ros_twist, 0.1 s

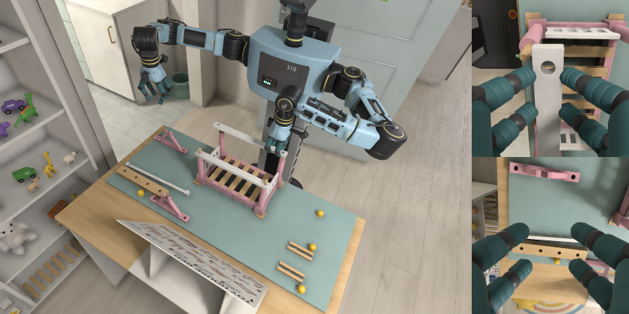R 423 -355 319, 0 0 -100, -15 99 0, 34, tips 19 -25 131, 19 25 131, -19 25 131, -19 -25 131. L 344 106 231, 1 -2 -100, 100 0 1, 17, tips 18 15 129, 19 -19 131, -19 -18 130, -19 15 129. Base. Camera 1044 308 961, -60 -31 -74, -50 86 5

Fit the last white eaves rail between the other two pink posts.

right_twist: {linear: {x: 0.000, y: 0.000, z: 0.000}, angular: {x: 0.00, y: 0.00, z: 0.00}}
right_gripper: {position: 0.034}
right_thumb: {thumb_x: 0.000, thumb_y: 0.000, thumb_z: 0.000}
right_index: {index_x: 0.000, index_y: 0.000, index_z: 0.000}
right_middle: {middle_x: 0.000, middle_y: 0.000, middle_z: 0.000}
right_ring: {ring_x: 0.000, ring_y: 0.000, ring_z: 0.000}
left_twist: {linear: {x: -0.050, y: 0.005, z: -0.013}, angular: {x: 0.00, y: 0.00, z: 0.00}}
left_gripper: {position: 0.003}
left_thumb: {thumb_x: 0.000, thumb_y: 0.000, thumb_z: 0.000}
left_index: {index_x: 0.000, index_y: 0.000, index_z: 0.000}
left_middle: {middle_x: 0.000, middle_y: 0.000, middle_z: 0.000}
left_ring: {ring_x: 0.000, ring_y: 0.000, ring_z: 0.000}
cmd_vel: {linear: {x: 0.000, y: 0.000}, angular: {z: 0.00}}
